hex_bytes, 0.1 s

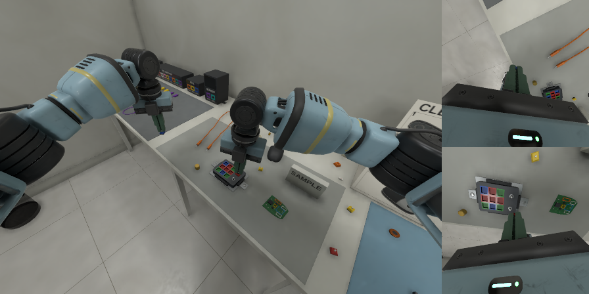R 56 377 305, -2 100 0, 93 2 -37, 2. L -213 332 456, 0 100 0, 98 0 19, 3. Base. Head 0 43. Camera 459, 0 68 73, 100 0 0

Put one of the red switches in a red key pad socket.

8227BD800800800800FDB800800800800800800F9A800800800800800
